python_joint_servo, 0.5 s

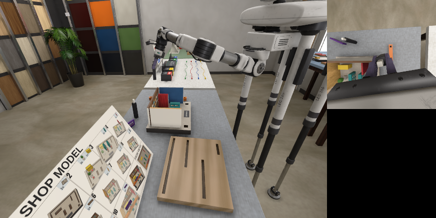R joints -15 110 82 88 91 89 -65, 780 -292 281, 38 -6 -92, -16 -99 0, 21. Torso joints 669. Base. Camera 909 786 549, -14 -86 -49, -98 19 -5
arm.servo_j([-0.267, 1.916, 1.437, 1.536, 1.586, 1.550, -1.139])
arm.gripper.move(0.021)
torso.move(0.669)
base.move(0.000, 0.000, 0.000)

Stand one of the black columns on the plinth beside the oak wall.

arm.servo_j([-0.658, 1.897, 1.293, 1.858, 1.508, 1.543, -1.049])
arm.gripper.move(0.015)
